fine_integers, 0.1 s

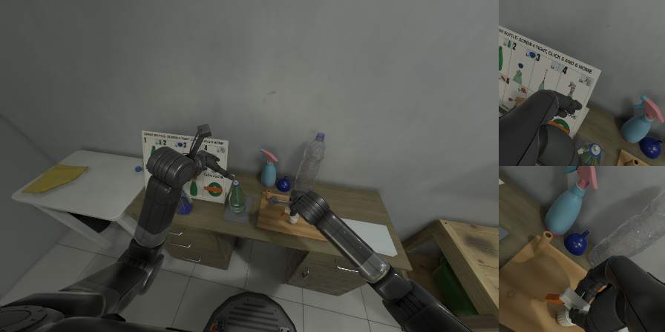R 443 -116 103, 0 0 -100, 100 -7 0, 12, tips 15 33 124, 21 60 125, 4 58 125, -12 56 122, -28 57 109. L 462 149 290, 34 -58 -74, -76 -63 15, 96, tips 15 12 123, 21 -104 125, 4 -106 126, -12 -107 122, -28 -104 102. Base. Head 7 44. Camera 79 10 689, 71 9 -70, 12 -99 0
44333,-11559,10337,-22997,-21378,-81,1154,1546,3251,12434,2072,6007,12523,436,5803,12529,-1216,5596,12189,-2799,5670,10909,46249,14919,28984,23732,-10332,8088,9600,1492,1234,12295,2096,-10396,12481,409,-10588,12564,-1229,-10711,12188,-2793,-10405,10224,0,0,0,1212,7624

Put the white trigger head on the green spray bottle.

44804,-8326,14239,-20730,-23564,-76,0,1414,4374,12117,2111,5488,12312,382,5469,12427,-1272,5406,12088,-2784,5723,10909,45876,13264,24675,24678,-7213,9452,9600,1475,1234,12300,2082,-10518,12428,382,-10551,12541,-1227,-10727,12183,-2787,-10414,10218,0,2,1,1210,7622
